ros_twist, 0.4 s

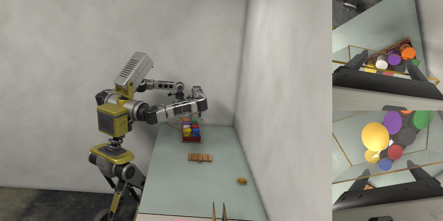R 504 -245 171, 0 0 -100, 100 -6 0, 104. L 513 -94 170, 0 0 -100, 100 -6 0, 105. Base. Camera -1140 -1235 938, 74 57 -35, 61 -79 2

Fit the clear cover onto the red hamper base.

right_twist: {linear: {x: 0.001, y: -0.005, z: -0.001}, angular: {x: 0.00, y: 0.00, z: -0.01}}
right_gripper: {position: 0.104}
left_twist: {linear: {x: 0.001, y: 0.003, z: -0.003}, angular: {x: 0.00, y: 0.00, z: 0.00}}
left_gripper: {position: 0.104}
cmd_vel: {linear: {x: 0.000, y: 0.000}, angular: {z: 0.000}}
